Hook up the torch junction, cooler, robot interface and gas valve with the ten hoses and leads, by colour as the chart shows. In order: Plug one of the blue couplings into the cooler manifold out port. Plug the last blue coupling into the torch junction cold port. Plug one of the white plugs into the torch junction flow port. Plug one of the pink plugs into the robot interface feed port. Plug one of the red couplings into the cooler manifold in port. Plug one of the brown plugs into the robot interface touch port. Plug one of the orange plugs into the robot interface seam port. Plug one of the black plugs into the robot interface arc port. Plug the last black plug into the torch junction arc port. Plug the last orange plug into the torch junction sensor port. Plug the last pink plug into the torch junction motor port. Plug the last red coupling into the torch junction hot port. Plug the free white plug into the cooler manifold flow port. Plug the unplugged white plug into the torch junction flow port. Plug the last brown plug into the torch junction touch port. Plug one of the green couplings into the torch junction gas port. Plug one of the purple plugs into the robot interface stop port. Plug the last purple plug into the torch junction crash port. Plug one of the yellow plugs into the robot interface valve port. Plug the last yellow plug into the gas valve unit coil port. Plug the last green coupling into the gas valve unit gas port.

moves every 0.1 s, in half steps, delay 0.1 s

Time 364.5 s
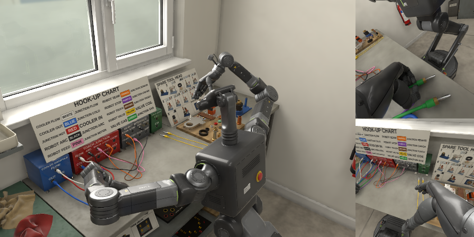C529 R539668613485579440430534563096t515488623i521606624m504606625r487607622l472604602e626671621 L448751497511597480414500449000t518465607i519446609m507456574r490460566l478461560e447684429

L499460502t503478485i505520484m500500497r500500497
L497440505t504474481i506524480m500500497l501500497e503478497
L496432509m500500497r500500497l501500497
L496440509m500500497r500500497
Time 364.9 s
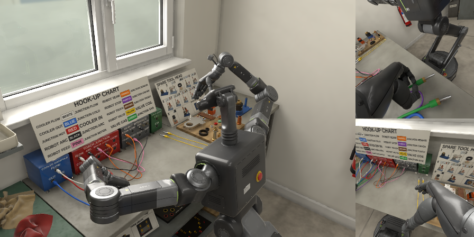C529 R539668613485579440430534563096t515488623i521606624m504606625r487607622l472604602e626671621 L448744497511597481414500449000t518463606i519447608m507456572r490460564l479461558e448682428

L498460507t503474481i506524479m500500497l500500498
Lm500500497r500500497l500500498
L500494500t504474481m500500497l500500498
hold
